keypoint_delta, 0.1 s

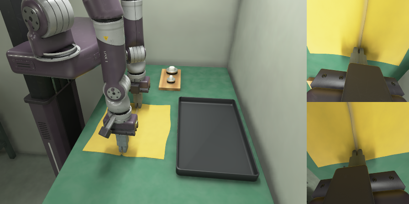R -102 539 549, 0 100 -1, 99 0 -17, 2. L -66 539 797, 1 100 1, -99 0 16, 3. Base. Camera 552, 0 55 83, 100 1 0

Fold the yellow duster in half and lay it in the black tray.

R500503501504499501495499502 L500502501505501501496501503 B500500500
